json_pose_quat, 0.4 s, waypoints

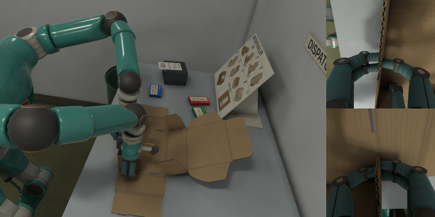R 548 -100 808, 1 1 -100, 0 -100 -1, 0, tips 0 -9 128, 12 5 131, -12 6 130. L 501 18 839, -3 -1 -100, 100 7 -3, 0, tips 0 9 128, 12 -6 130, -12 -6 130. Base. Camera 636 -742 1537, -1 81 -58, 99 10 12
{"right": {"position": [0.548, -0.100, 0.808], "rotation": [0.003, -1.000, 0.000, -0.004], "gripper": 0.000, "thumb": [0.000, -0.009, 0.128], "index": [0.012, 0.005, 0.131], "middle": [-0.012, 0.006, 0.130]}, "left": {"position": [0.501, 0.018, 0.839], "rotation": [0.010, -0.681, -0.732, 0.014], "gripper": 0.000, "thumb": [0.000, 0.009, 0.128], "index": [0.012, -0.006, 0.130], "middle": [-0.012, -0.006, 0.130]}, "base": [0.000, 0.000, 0.000]}

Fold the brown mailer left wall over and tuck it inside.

{"right": {"position": [0.547, -0.101, 0.833], "rotation": [0.002, -1.000, 0.000, -0.007], "gripper": 0.004, "thumb": [0.000, -0.014, 0.128], "index": [0.012, 0.009, 0.130], "middle": [-0.012, 0.009, 0.130]}, "left": {"position": [0.502, 0.018, 0.833], "rotation": [0.013, -0.679, -0.734, 0.017], "thumb": [0.000, -0.004, 0.120], "index": [0.012, 0.006, 0.124], "middle": [-0.012, 0.007, 0.123]}}
